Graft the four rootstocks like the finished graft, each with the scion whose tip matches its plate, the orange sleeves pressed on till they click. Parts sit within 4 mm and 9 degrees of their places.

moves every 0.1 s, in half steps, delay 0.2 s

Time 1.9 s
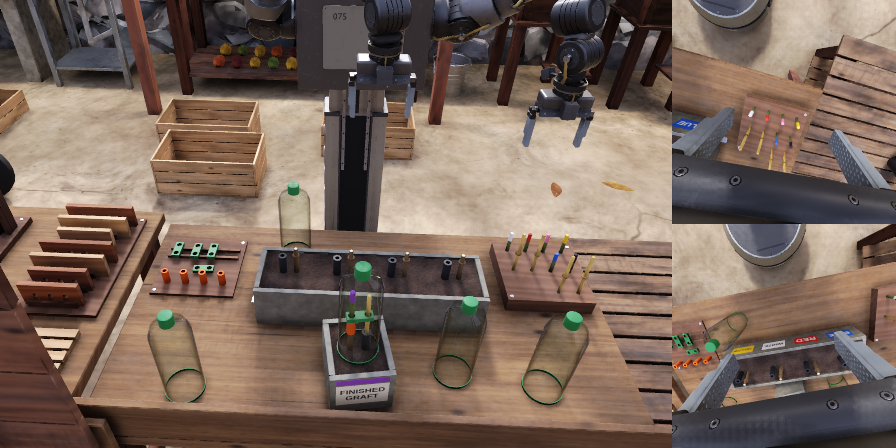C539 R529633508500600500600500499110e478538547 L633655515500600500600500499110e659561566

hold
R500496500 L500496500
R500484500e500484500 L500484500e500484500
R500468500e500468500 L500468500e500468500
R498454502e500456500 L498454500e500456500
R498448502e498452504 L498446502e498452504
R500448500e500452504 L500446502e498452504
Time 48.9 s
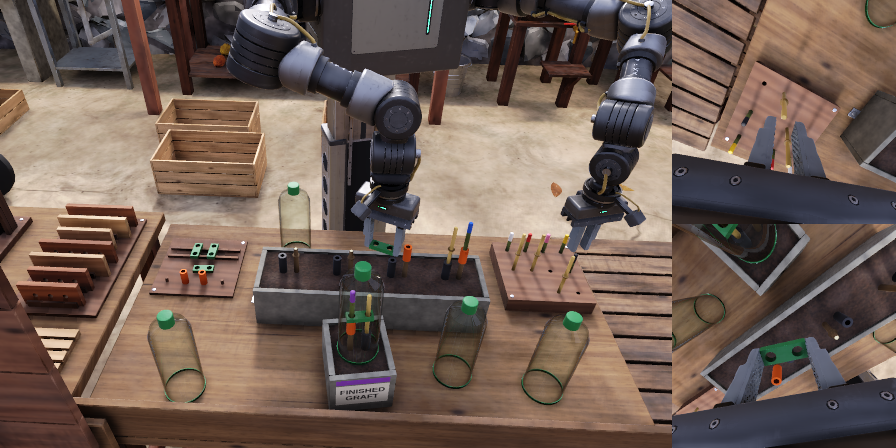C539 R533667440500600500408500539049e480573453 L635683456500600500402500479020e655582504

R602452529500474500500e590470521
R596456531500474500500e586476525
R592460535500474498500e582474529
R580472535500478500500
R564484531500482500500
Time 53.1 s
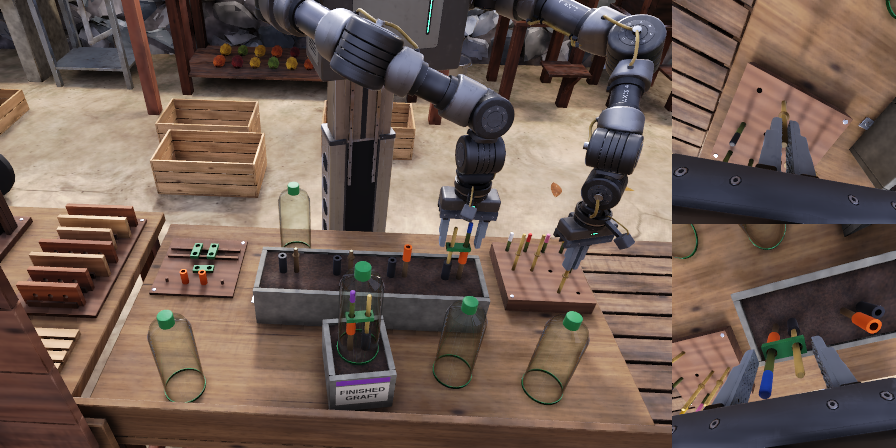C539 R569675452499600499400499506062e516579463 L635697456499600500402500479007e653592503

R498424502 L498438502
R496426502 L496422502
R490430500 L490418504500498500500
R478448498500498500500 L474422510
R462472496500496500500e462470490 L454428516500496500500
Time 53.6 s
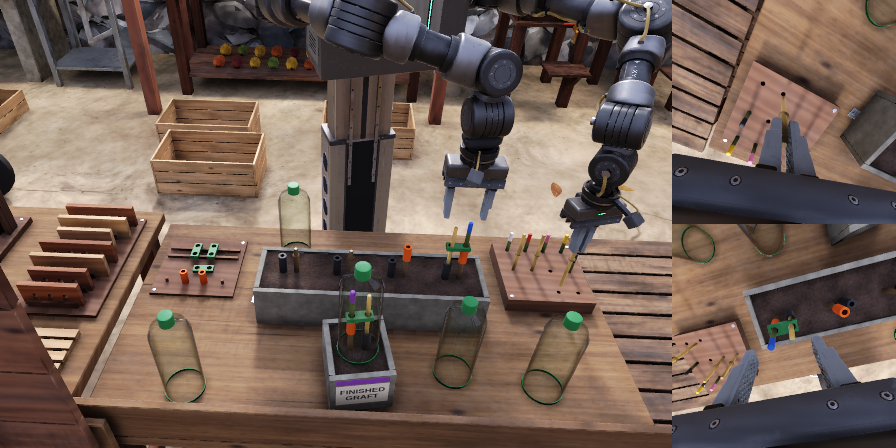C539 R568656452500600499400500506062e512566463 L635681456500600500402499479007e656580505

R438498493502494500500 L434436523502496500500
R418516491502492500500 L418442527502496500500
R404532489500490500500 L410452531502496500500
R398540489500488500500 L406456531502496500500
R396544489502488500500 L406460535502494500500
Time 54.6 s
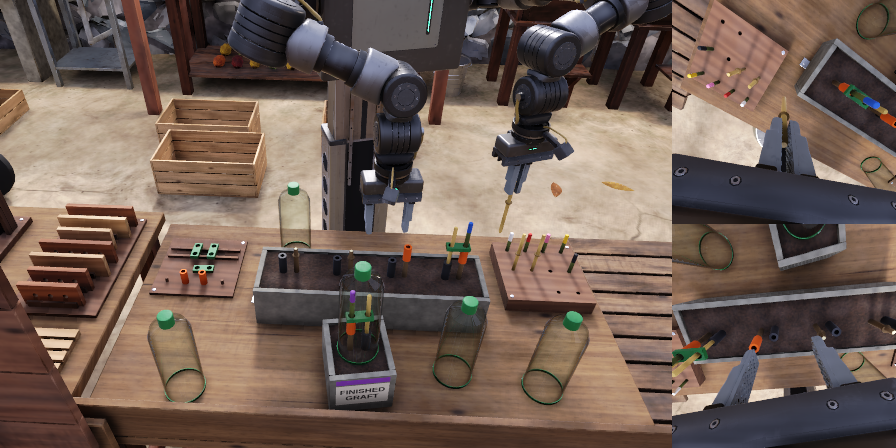C539 R524667446500600499401500489062e471568454 L592655471500600500404500471007e641561498

R394534489500490500500 L438496523e456498482
R394530489500488500500 L454508518500498502500e466506486
R394526489500488500500 L474514510500498502500
R394524489500488500500e410520525 L490514506
R398524489502490500500e412528529 L498510502
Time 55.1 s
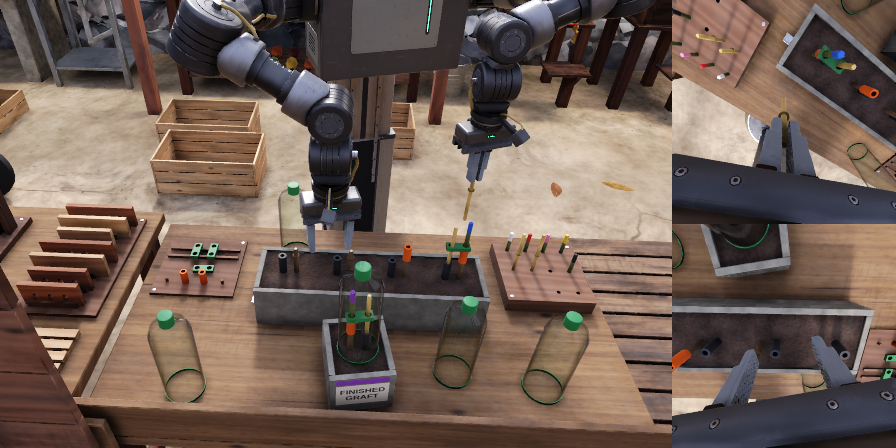C539 R496675443500600500402500478062e446572457 L577654476500600501405500469007e630560493

R404526489500490502500e424526529
R424528491500492502500e444522524
R446528496500494500500e458524520
R470526498500496500500e476528512
R490520500500496500500e490524504
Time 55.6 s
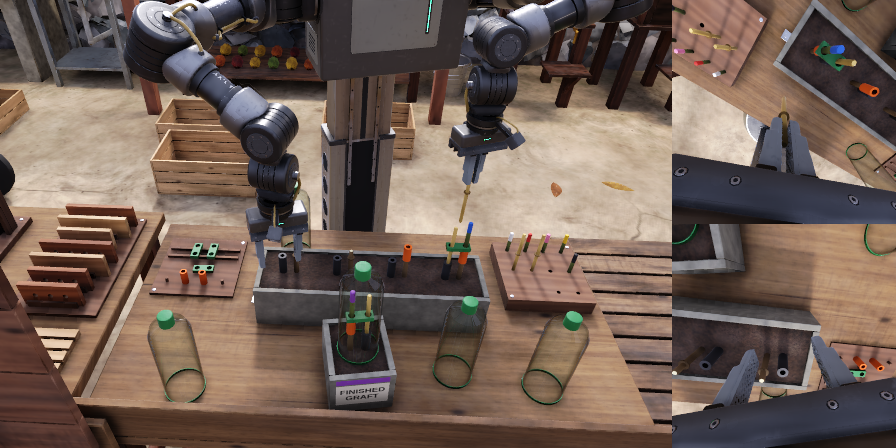C539 R474683441500600500404500470062e429579463 L576655476500600501405500469007e630561493

R500510498e500512498
hold
hold
hold
hold
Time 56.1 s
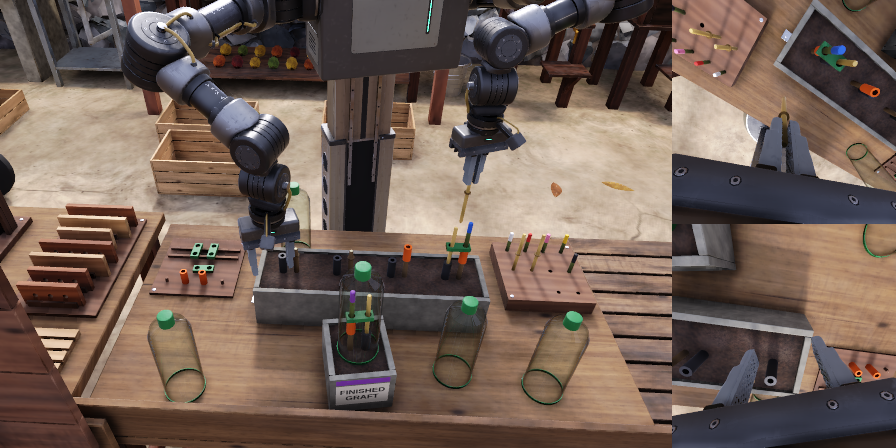C539 R472685440500600500405500469062e427582464 L576655476499600501405500469007e630561493

B500500496
B501500484
B502500467
R494500502 L496500498 B502500452
B502500440
B503500435
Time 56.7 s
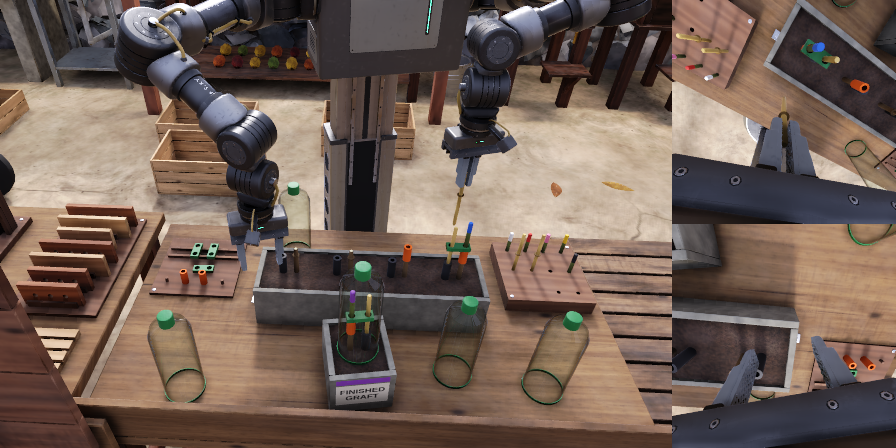C539 R461685446500600500403500477062e417582473 L568655472499600501403499477007e622561484

R498500502 L496498502 B503500434
B503500437
B503500446
L504500502 B502500460
B501500475
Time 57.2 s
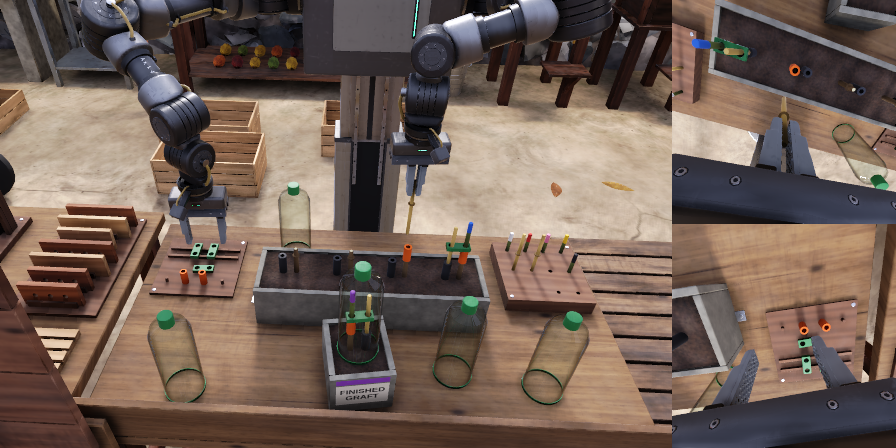C539 R430685465500600500400500501062e395582501 L540655465500600501400500501007e596561463

R504498498
L506500500
hold
hold
R500500500
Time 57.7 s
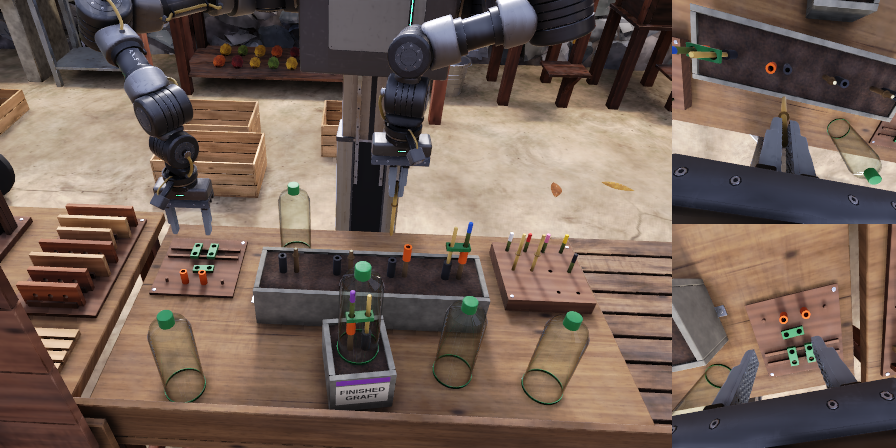C539 R426685469500600500400500505062e392582507 L536655465500600501400500505007e591561460

hold
hold
hold
hold
R500508500500500500469 L502498490
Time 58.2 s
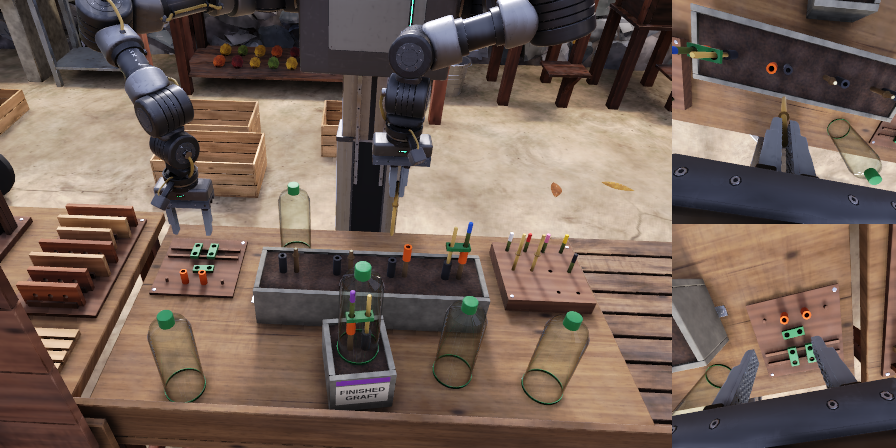C539 R426685469500600500400500505062e392582507 L536655465500600501400500505007e592561460

R500522502 L500496476
R500542502 L500496460
R500560502 L500496452
R500574500 L500500460500502500500
R500576500 L500506476
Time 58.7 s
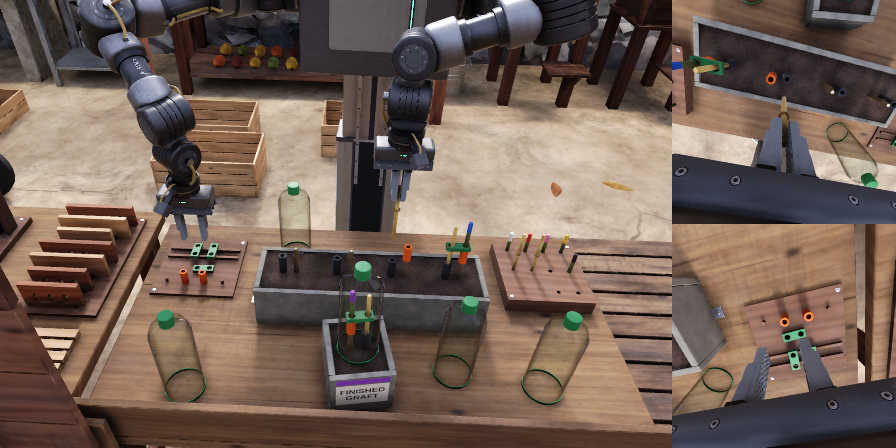C539 R426693469500600500400500505031e393587506 L536655457500600501400500505007e592561460

R500566502
R498550502
R500534502
R502520500
R500510500500502500500
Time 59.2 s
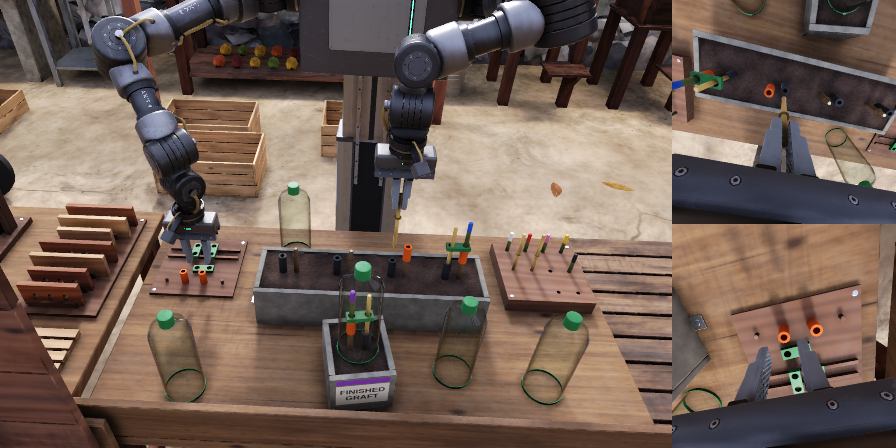C539 R426709469500600500400500505031e397598504 L536655454500600501400500506007e592561460

hold
hold
L500500500
hold
R500502500 L500506498
R502512500498498500500 L500514496
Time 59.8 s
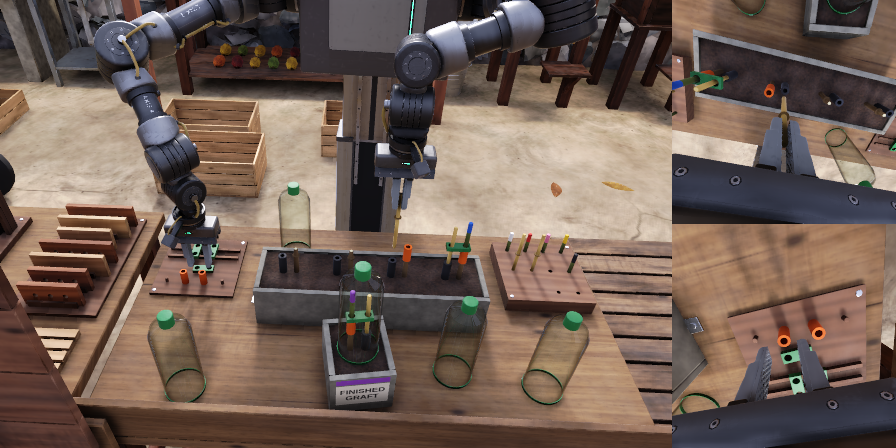C539 R426710469500600500400500506031e397599504 L536655454500600501400500506007e592561460

R502524500 L498522494
R500534500 L498528494498500500500
R500540500e516522490 L498530496
R500540500 L498526498
R500532500500500502500 L500528500
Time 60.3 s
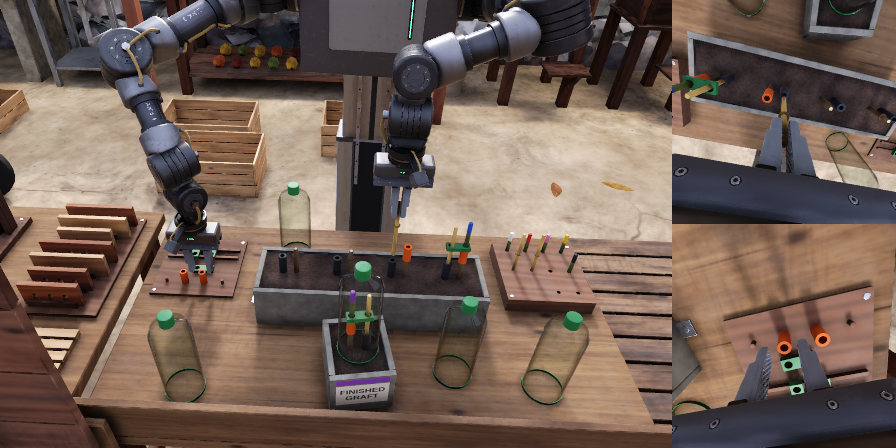C539 R426717469501600500400501505031e399603503 L536661453500600500400500506007e591566459

R500522502 L502536502
R500514500 L500542502
L500542500
L500534500
L500526500
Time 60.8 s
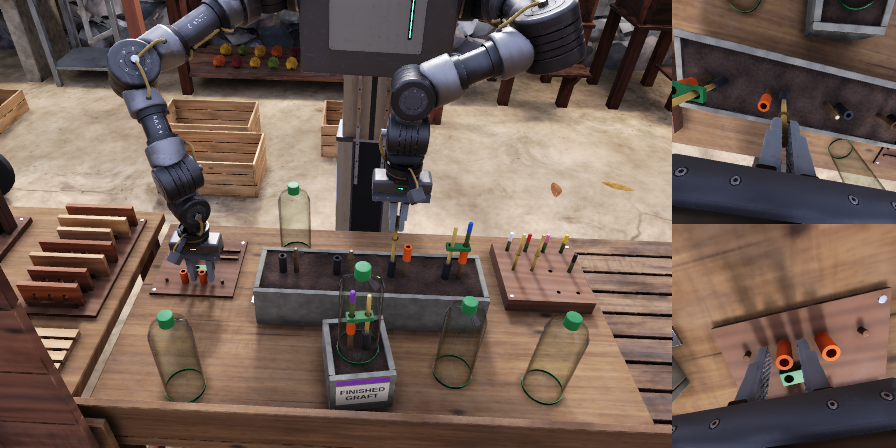C539 R426723469500600500400500505031e402607502 L536671453500600500400500506007e589573459

L500514500
hold
hold
R500500500500500500469 L500500500500500500514
hold
hold
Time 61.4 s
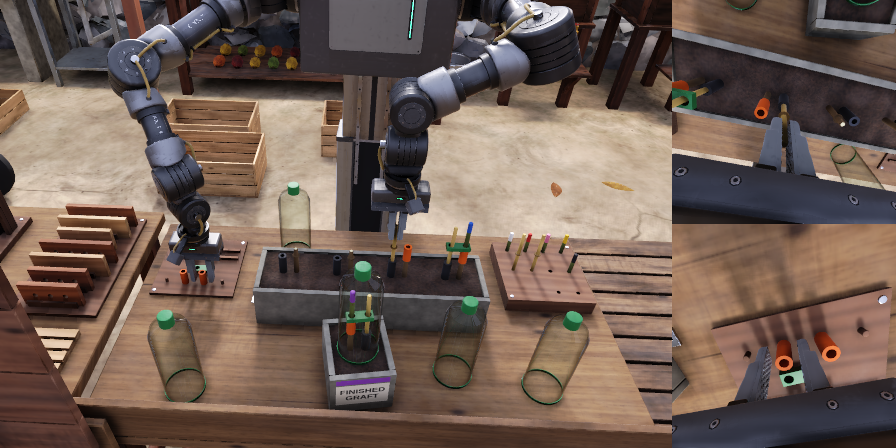C539 R426723469500600500400500505031e402607502 L536674453500600500400500506007e589576458

hold
hold
hold
R502498502 L500498500
R502488502 L500488500
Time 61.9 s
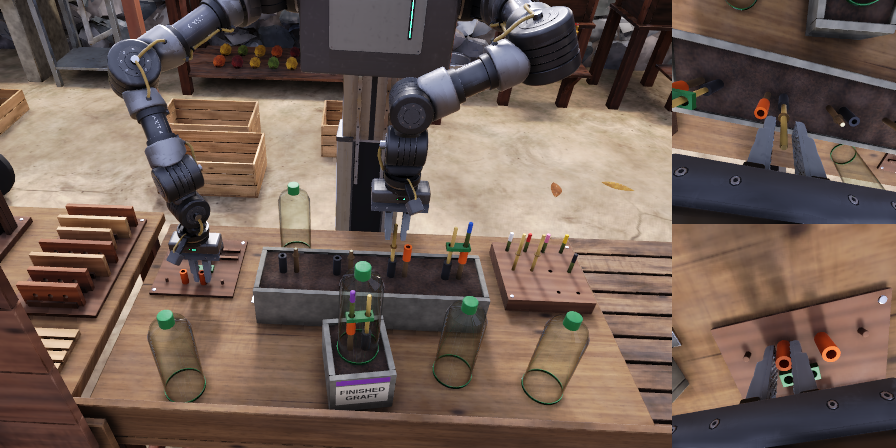C539 R426723469500600500400500505016e402607502 L536674453500600500400500506021e589576458

R500474500 L500472500
R500452500 L502450502e504458504
R502432500 L502434502
R512420498 L506430502
R526416496 L512438506
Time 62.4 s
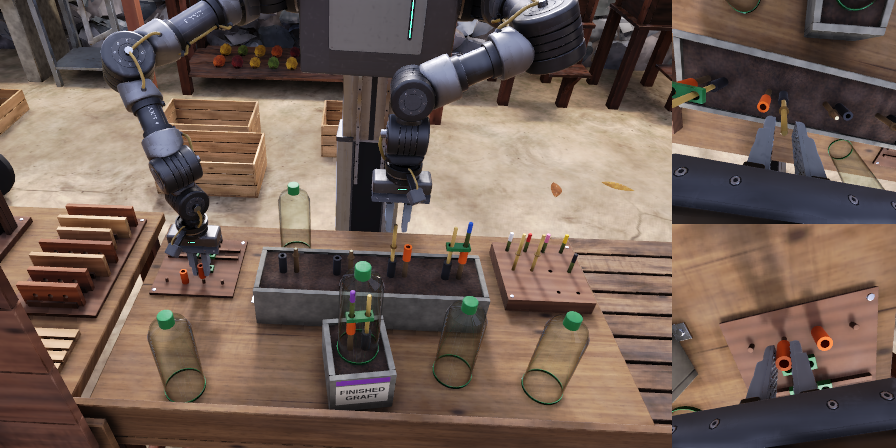C539 R426713469500600499400500505016e398600503 L536665453500600500400500506021e590568459

R550420492 L524458510
R570430489 L540482514
R586440485e538464458 L562510523
R594448483e552470450 L580532531
R598454483e560476449 L590546537
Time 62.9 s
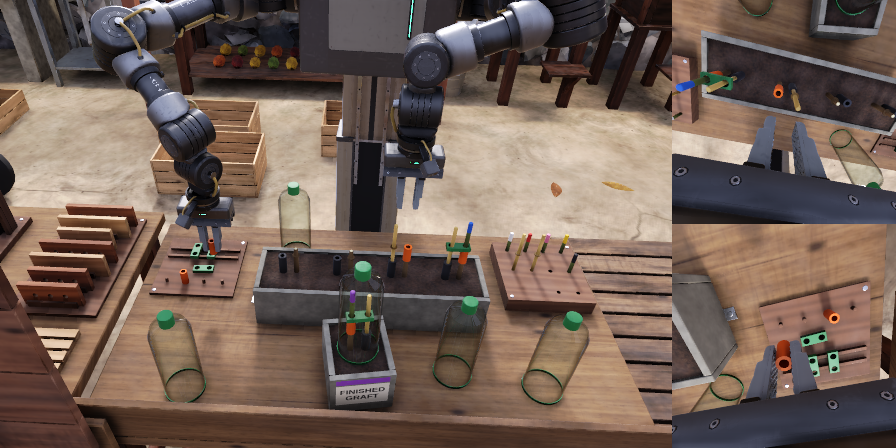C539 R440694467500600499400500505016e401589498 L544657456500600500400500506021e599562460

R600458485 L594552537
R600464485 L594554539
R600462483 L594552539
R602464483 L594550539e586536523
R600464485 L596550539e586534529
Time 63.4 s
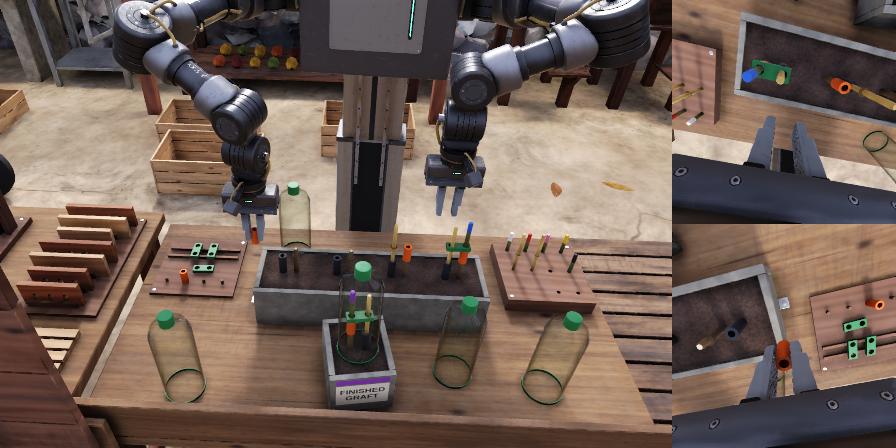C539 R466683462500600500400500505016e418584485 L568670466500600500400500506021e621571463

R600466485 L598546539e586532535
R600466485 L598544541
R602468485500500498500 L600542541
R600472485 L598538541e607546569
R594476485e590478483 L602534543
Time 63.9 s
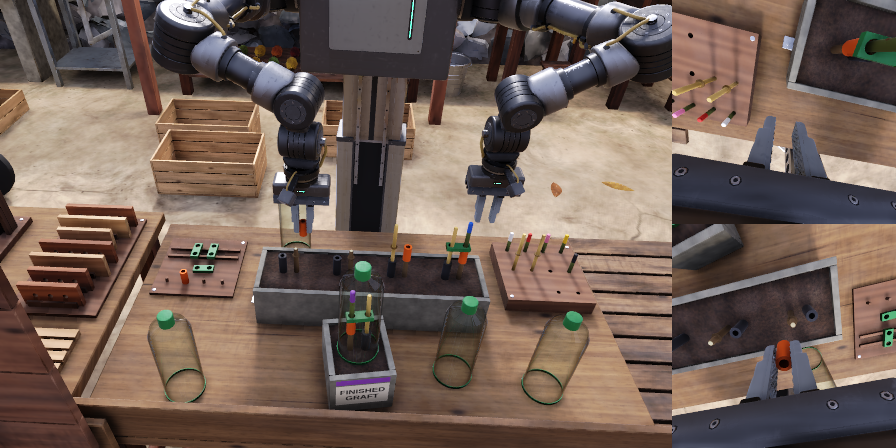C539 R493674459500600500400500505016e440580477 L593682477500600500400500506021e645580473

R582486487e588466489 L602532541
R562500491 L596530539e593526597
R542512494 L590530537500498500500e579528601
R522516496 L572530531
R508518498 L550532522
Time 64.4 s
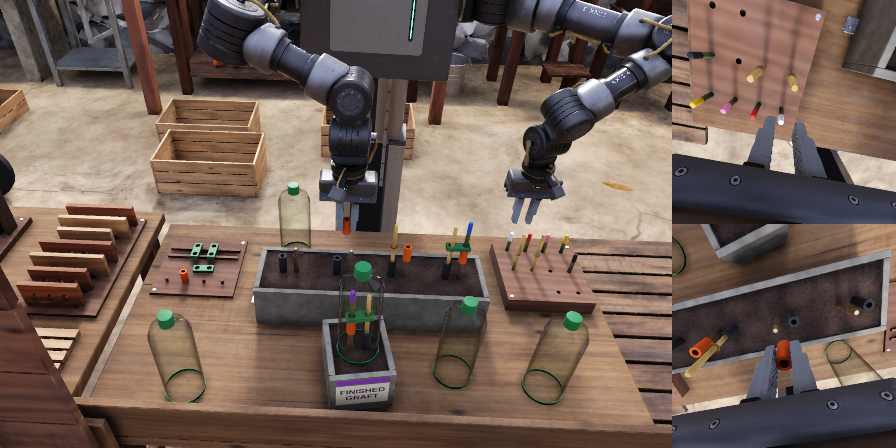C539 R512672456500600500400500505016e460576474 L619691487499600500400499506021e670589498

R500512498 L526528510
L510522502
L502512500
hold
hold
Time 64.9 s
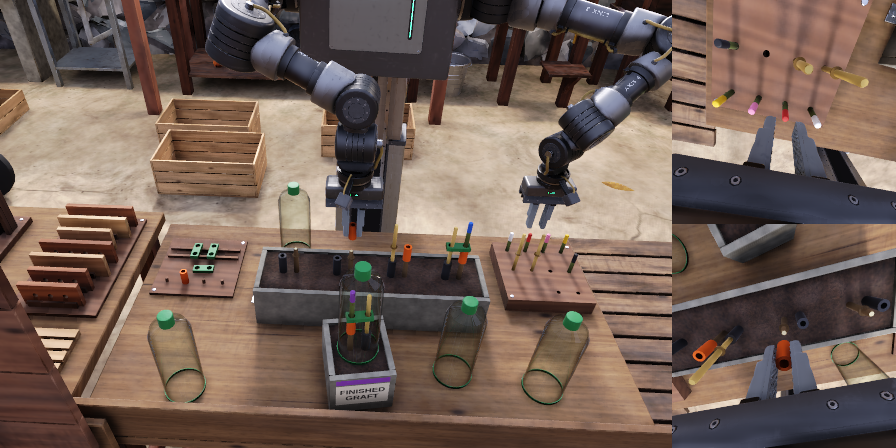C539 R513674455500600500400500505016e462578474 L626697490500600500400500505021e675592505

hold
hold
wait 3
R500508498
R498518496
R498526496500500502500
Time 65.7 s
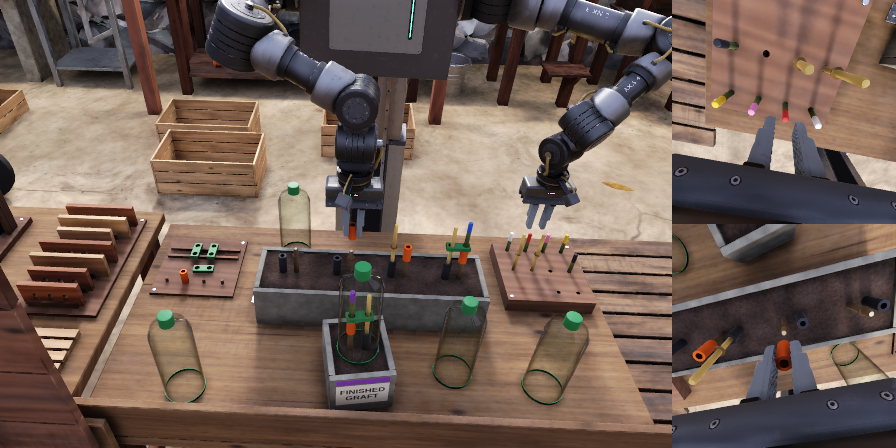C539 R513674455500600500400500505016e462578474 L626697490500600500400500505021e675592505

R498526496
R500524496
R500520498
R500518502
R500518502
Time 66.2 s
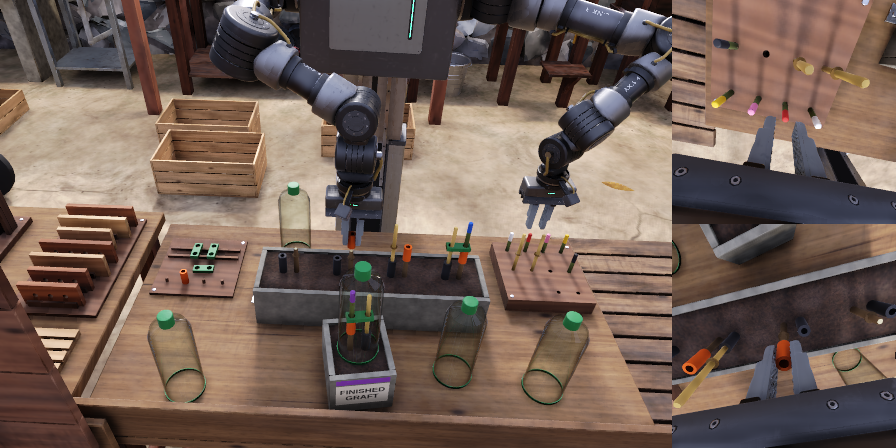C539 R513681454499600500400499505016e464583474 L626697490500600500400500505021e675592505

R500518500
R500514500
R500508500
hold
hold
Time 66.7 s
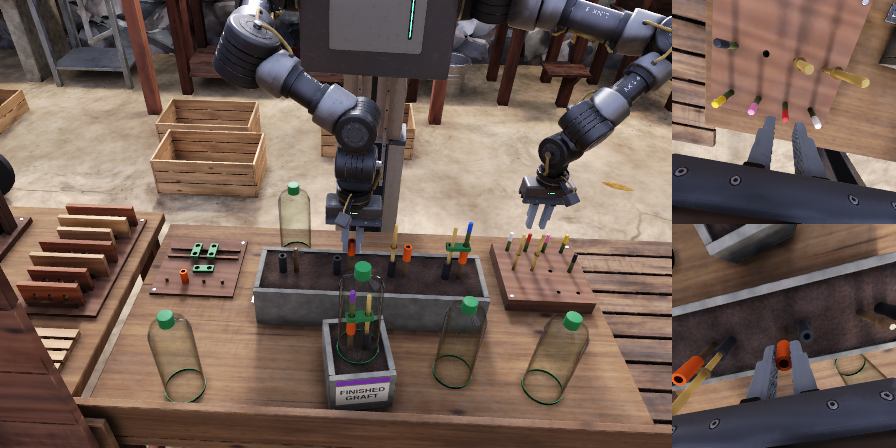C539 R513685454500600500400500505016e464586474 L626697490500600500400500505021e675592505

hold
R498506500 L498506502
R498512500 L496516502
R500516500 L496528504498500500500
R500518500 L498536504
R500520500 L498538502
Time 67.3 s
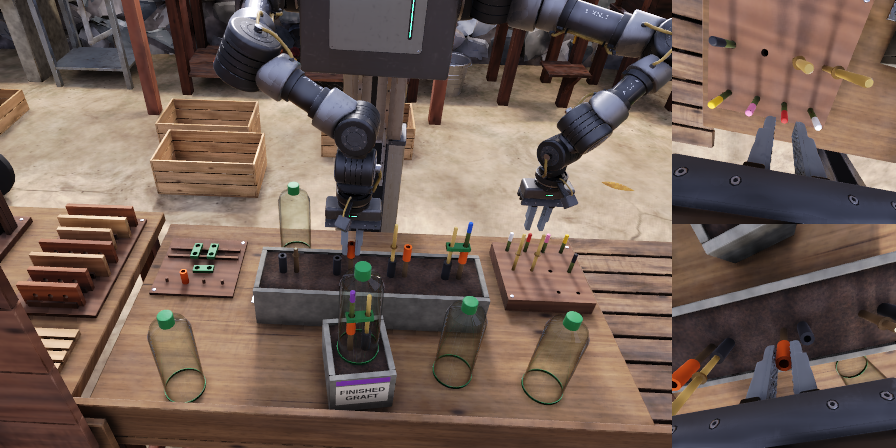C539 R513687454499600500400499505016e464587474 L626701491500600500400500505021e674594504

R500524500 L498536500
R500524500 L500526496
R500522500 L500518496
R500516500
R500508500
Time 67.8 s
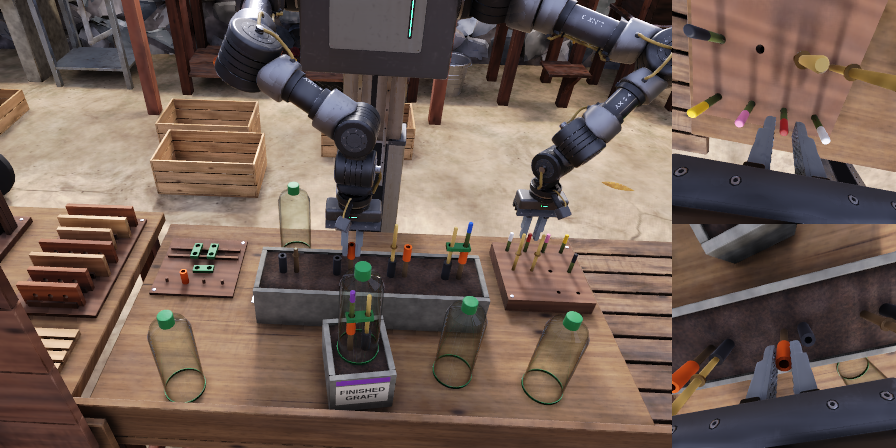C539 R513687454500600499400500505016e465587474 L626708492500600499400500505021e672598503

R500502500
R500496500
hold
hold
hold
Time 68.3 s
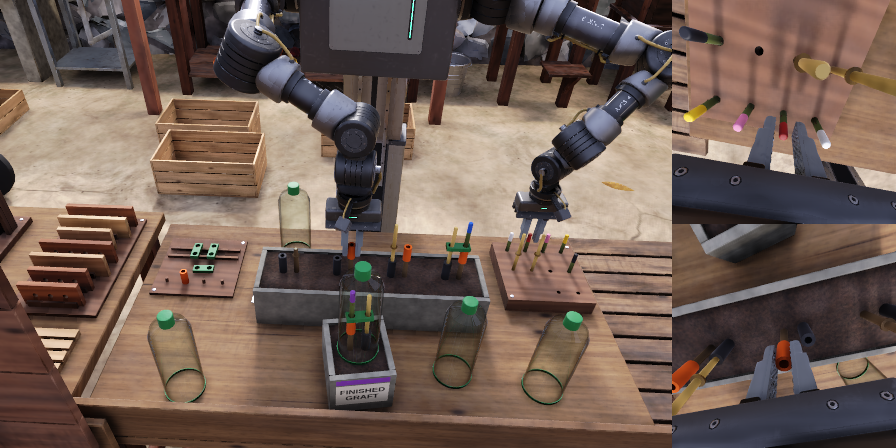C539 R513687454500600500400500505016e464587474 L626709491500600499400500505021e672598503

R500500502
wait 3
R500500500500500500540 L500500500500500498487
R500500500500500500540
R500500500500500500540
R500500502500500500531
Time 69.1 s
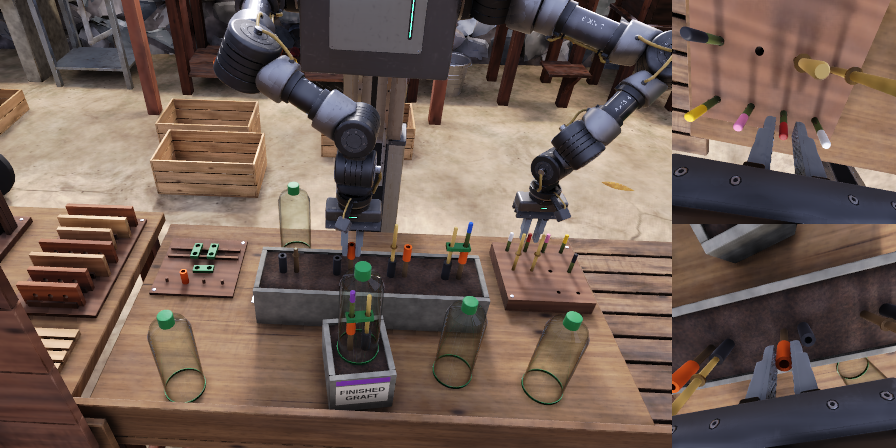C539 R513687454500600500400500505031e464587474 L626709491500600499400500505010e672599502

hold
hold
R498494500 L500496500500500500497
R498482500 L500484500
R498462498 L500466500
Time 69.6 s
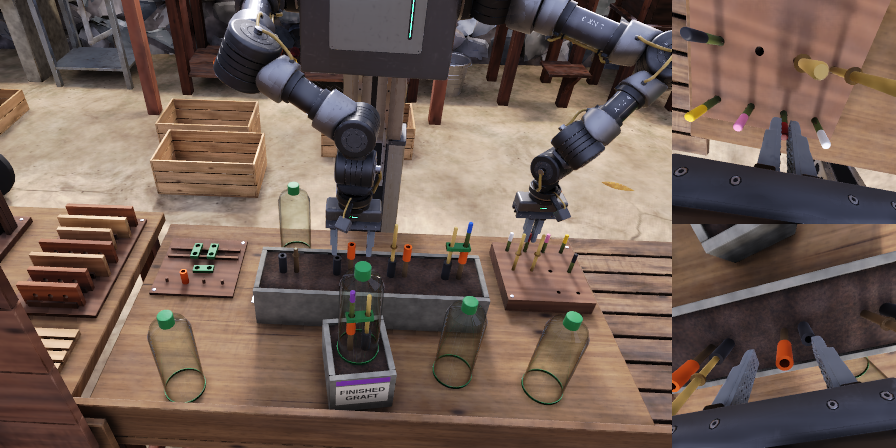C539 R513687455500600500400500505062e464587474 L626708491500600500400501505008e672598502

R500440500 L498446500
R496424502500496500500 L498428500
R486414508500490500500 L494414498
R470416514500482500500 L484412492
R452432524502476500500 L464418480
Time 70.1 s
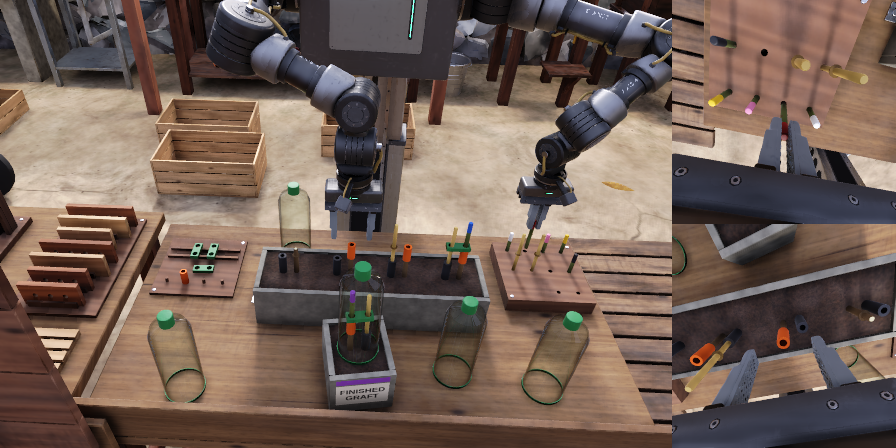C539 R512671455500600499400500502062e460576474 L625693491500600499400500505008e675591506

R434452529502470500500 L442430467e465464438
R418470535502464500500 L422440455e441466413
R408486539500462500500 L410448451
R404500543500460500500e408482529 L404456451
R406510545502460500500 L402460453e413466415
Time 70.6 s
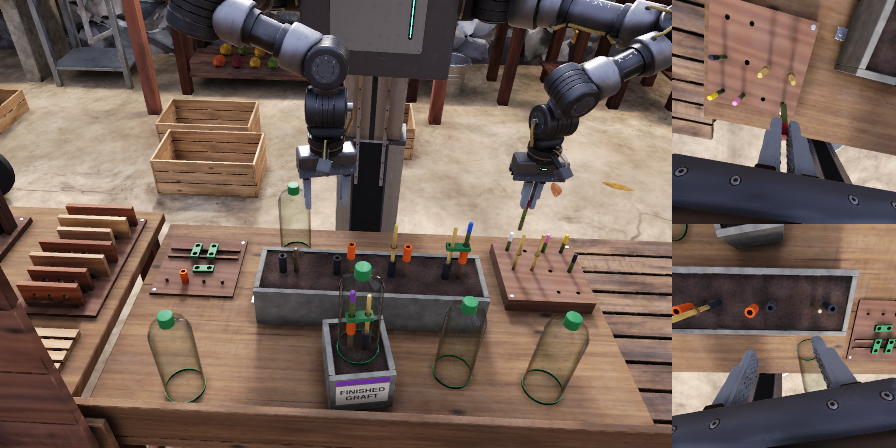C539 R494659463500600499403500474062e441565478 L610675482500600499400501505008e664582490

R410520545502462500500 L402462455500500502500e407450425
R410530543500462500500 L400462453e401444433
R412538541500462500500 L400462455e400454443
R414544541500462500500 L400464457
R416548541500460500500 L398462457
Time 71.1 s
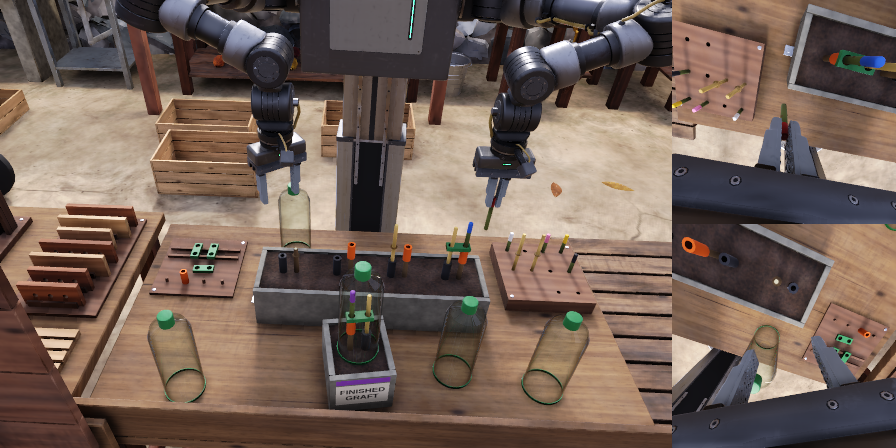C539 R470665474500600500419500442062e418566487 L585665470500600499400500505008e639571471

R420552539500460500500 L400462461
R424556537500462502500 L400462463e400454475
R426562535500462502500 L402464465e398448483
R428566533500460500500e440558555 L410468467e410462489
R430570533502460500500e441566559 L422480473
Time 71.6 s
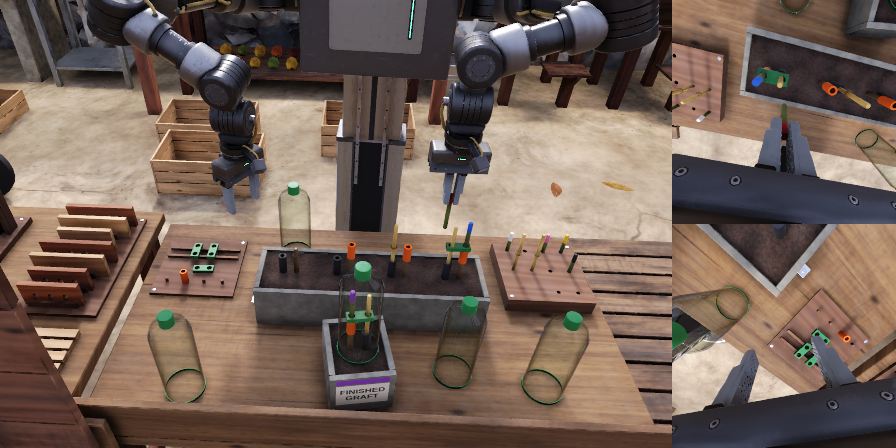C539 R449679484500600500444500417062e400577499 L558655459500600499400500505008e613561462

R434574531500460500500e451560558 L438494479
R442576529500462500500e462558554 L458508488
R448576526500464500500e470556550 L480516494
R458572522500466500500 L494518498
R470562516498470500500 L500510500
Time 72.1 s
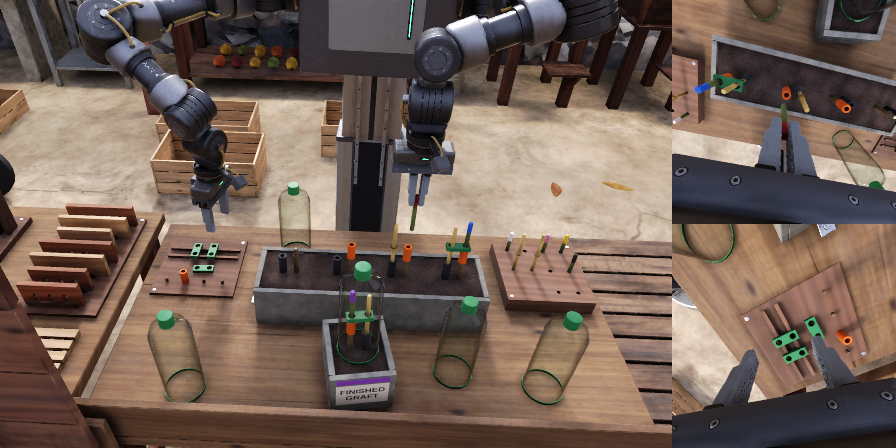C539 R432699492500600501476501403062e388593513 L543654454500600499400500505008e599560461

R482550510498478500500
R492532504500486500500
R498518500500492500500
R500508500
hold
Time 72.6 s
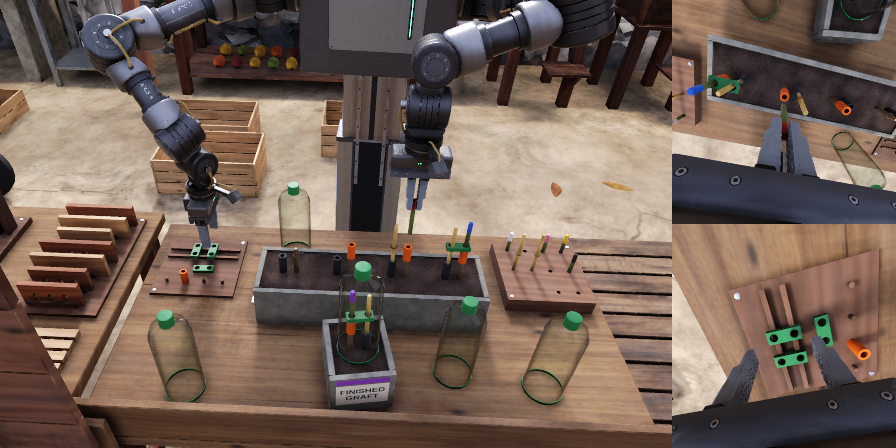C539 R427711494500600500494500400062e387599516 L543656454500600499400500505008e599561460

hold
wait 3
L502500500
hold
hold
hold
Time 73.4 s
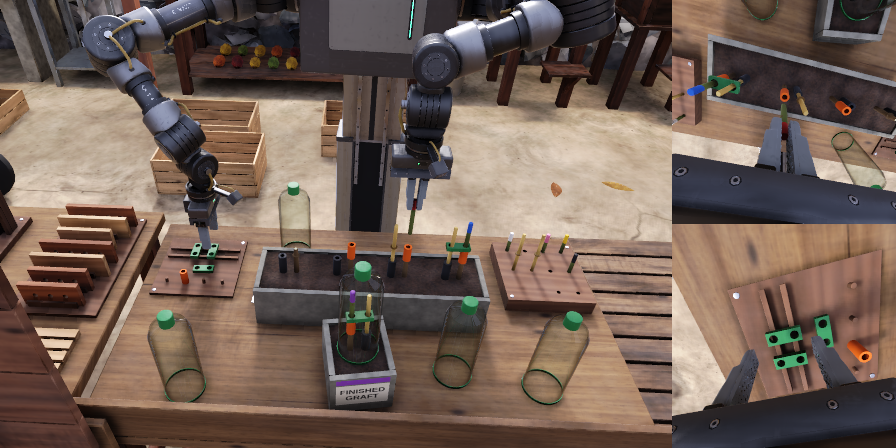C539 R427711494500600500494500400062e387600516 L544656454500600499400500505008e599561460

R500506500 L500512498
R500516500 L498524496
R500530500 L498528494
R500538500 L498528496
R500540500 L500526498
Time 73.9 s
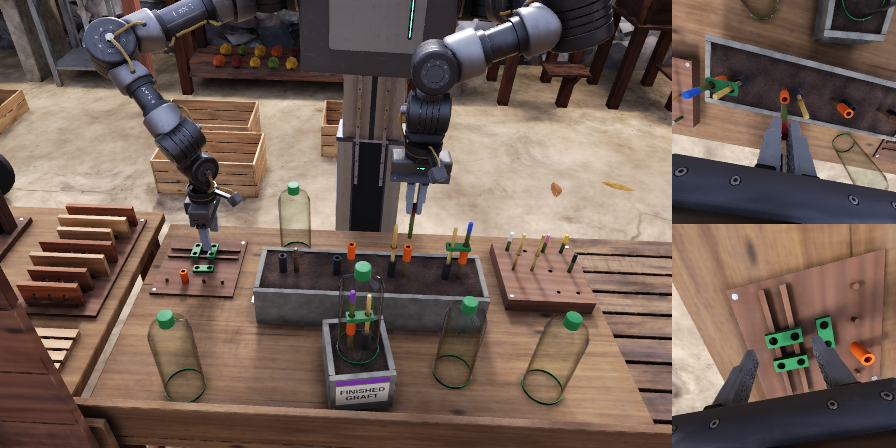C539 R427715494500600500494500400062e388602516 L543659453500600499400500505008e598564460

R500536500 L500522500
R500526500 L500522500
R500516502 L500524500
R502506500 L500522500
L500518500
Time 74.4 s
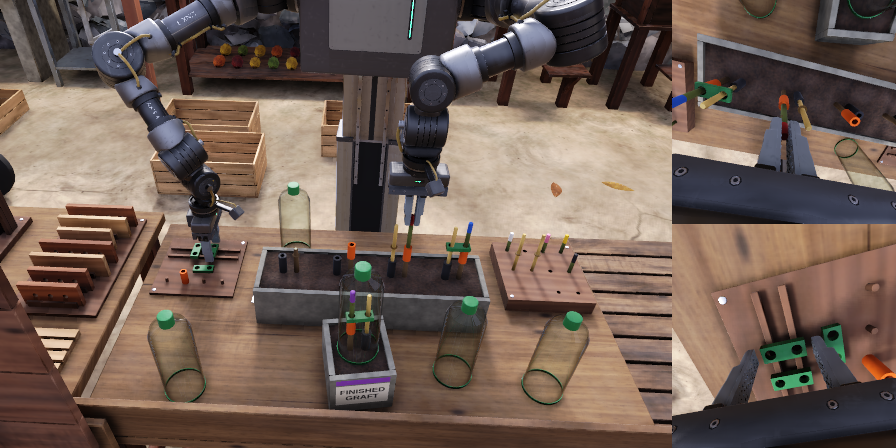C539 R427723494500600500494500400062e390607515 L543666453500600499400500505008e597569459

L500510500
hold
hold
R500500500500500500482 L502502500500500500512
hold
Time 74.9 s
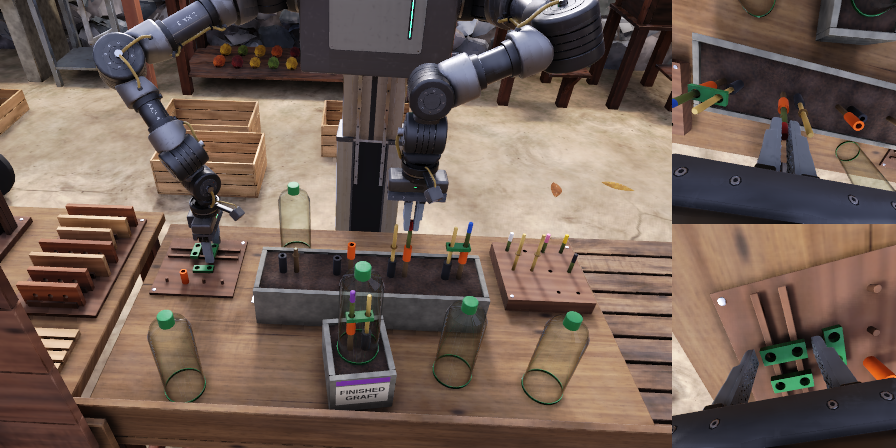C539 R427723494500600500494500400062e391608515 L543668453500600499400500505008e597571459

hold
R500500500
L500500500
R500500500500500500494
R500494500 L500492500
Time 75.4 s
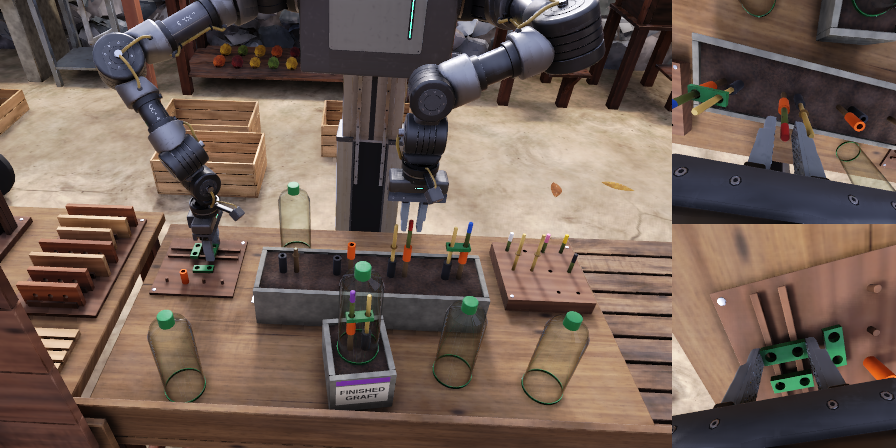C539 R427723494500600500494500400049e390608515 L543669453500600499400500505020e597571459

R500482500 L500480500
R502460500500502500500 L500460500
R504434500 L502438502
R516418494500508500500e490448494 L506432504
R534414488500516500500 L516440506
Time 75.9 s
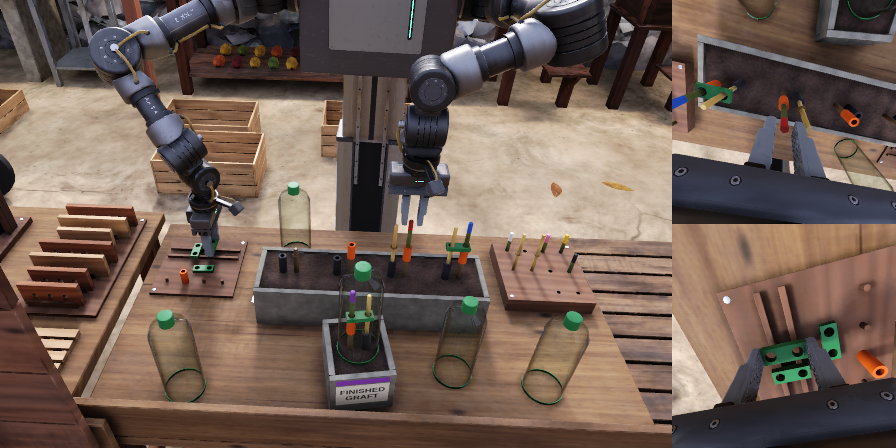C539 R428715494500600500493500400049e388603516 L543661453500600499400500505020e598565460

R556420480502524502500 L532462508e532464510
R576428471502532502500 L554484510
R590438465502536500500 L576510515502500500500
R596444465500538500500 L594530519
R596446465500538500500 L602542525
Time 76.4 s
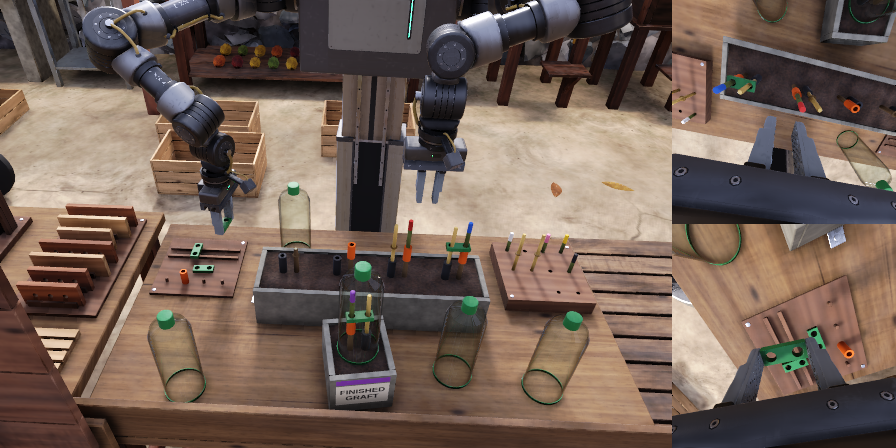C539 R443695488500600500470500404049e395592505 L554653456500600499400500505020e610559462

R598448465500540500500e577470429 L606546527
R598452465500540500500e587468431 L606546527
R600454465500540500500 L606544527
R600452465500538500500 L606544527
R600452463500538500500 L606542527e592526549
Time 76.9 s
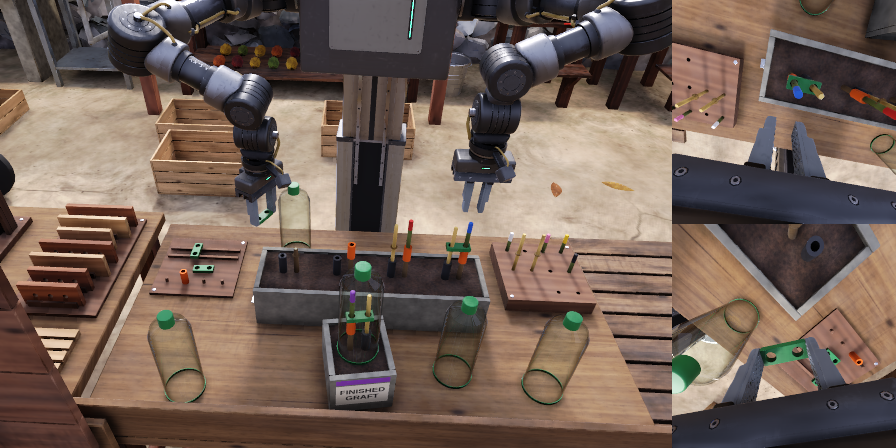C539 R469682479500600500439500421049e415585487 L581664462499600500400499505020e635567469

R598452465500538500500e596452457 L608538527
R598452465500540500500e596446463 L608534527
R598450465500540500500e596454471 L606534527e591540577
R598452465500538500500e596452479 L602532525e583542581
R598454465498538498500e596452487 L590532523
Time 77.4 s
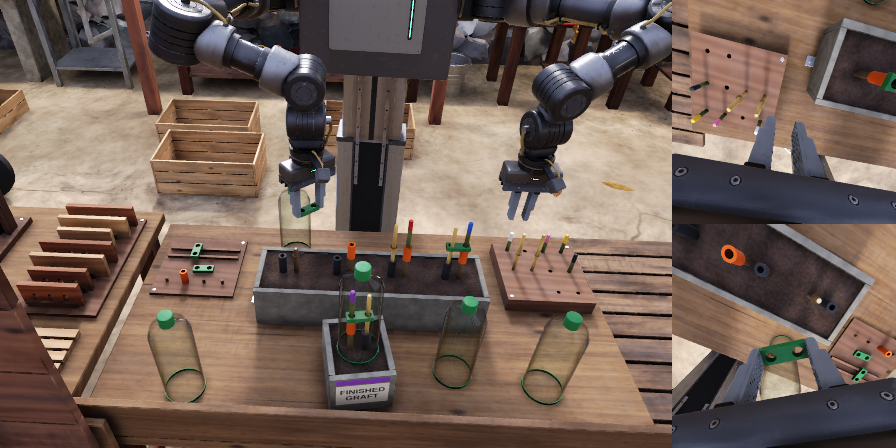C539 R495669470500600500415500447049e441575477 L609674469499600500400499505020e660575485

R596452463498538498500e594458493 L570532517
R596452465500538500500e598462497 L544532510
R596452463500538500500e602462503 L520524504
R592460465500536500500e596476507 L506516500
R586468467500534498500 L502508500
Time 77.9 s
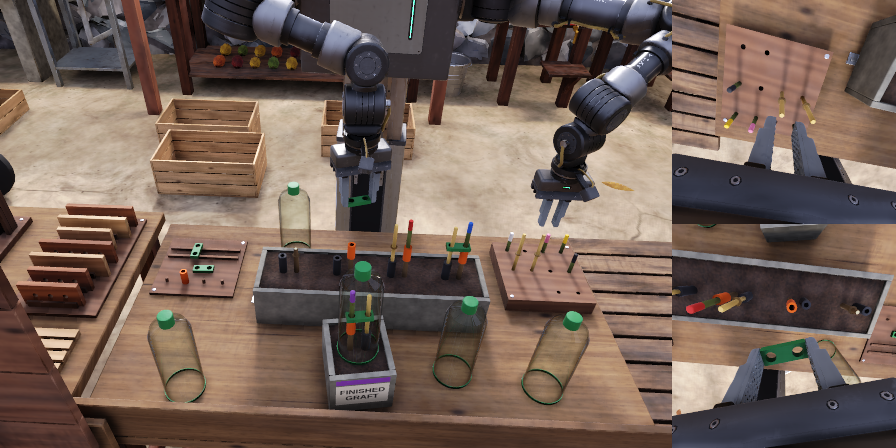C539 R521656461500600500402500479049e467563475 L625683473499600500400499505020e671581498

R572480473498528498500
R556494480498522500500
R536508488500514500500
R518516492500510500500
R506516496
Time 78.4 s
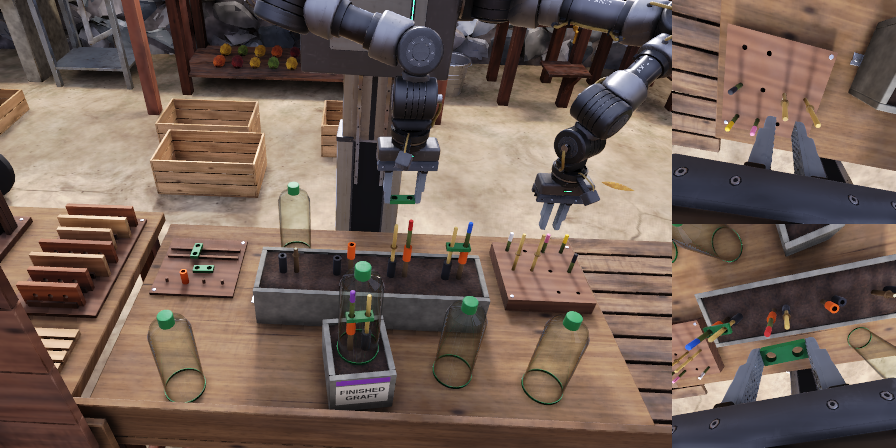C539 R539653454500600500400500502049e485564478 L625684473500600500400500505020e671582498

R500508498498502500500
hold
R498498502
hold
R500500500 L498502502
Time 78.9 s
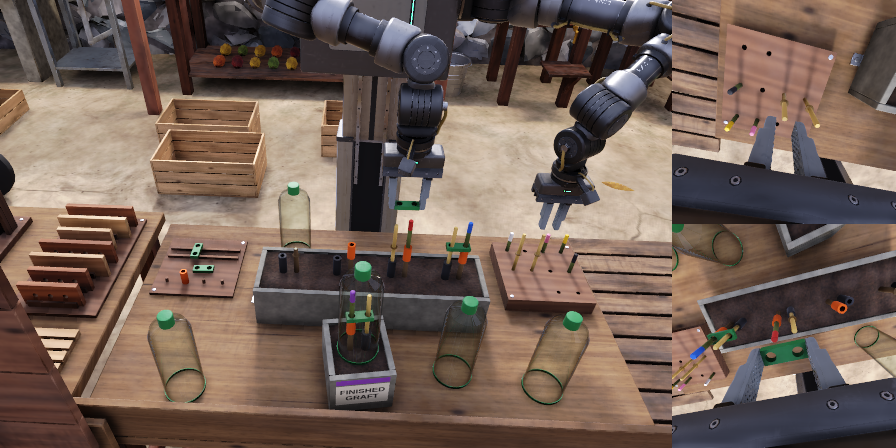C539 R540655454500600500400500505049e486565478 L625684473500600500400500505020e671582498

R498512498 L498510502
R498524496 L498520502
R498530496 L498534502
R498532498 L498542500500500498500
R498532498 L500546502
